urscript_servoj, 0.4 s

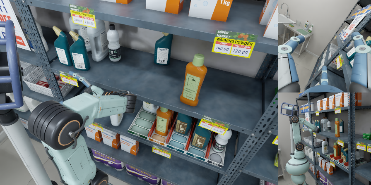R joints 8 -13 136 -101 -105 141, 223 210 476, -18 98 0, 98 18 0, 139, tips 0 -67 147, 72 42 146, -72 41 146. Torso joints 313. Base. Camera -224 -317 1071, 66 30 -69, 41 -91 0
servoj([0.1394, -0.2273, 2.3735, -1.7621, -1.8275, 2.4594])
rq_move(6)
set_thumb([0.000, -0.067, 0.147])
set_index([0.072, 0.042, 0.146])
set_middle([-0.072, 0.041, 0.146])
set_torso([0.313])
set_base([0.000, 0.000, 0.0000])

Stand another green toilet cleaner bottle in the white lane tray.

servoj([0.0837, -0.1287, 2.2730, -1.7295, -1.7818, 2.4701])
rq_move(43)
set_thumb([0.000, -0.062, 0.147])
set_index([0.060, 0.034, 0.146])
set_middle([-0.060, 0.035, 0.146])
set_base([0.000, 0.000, -0.0001])
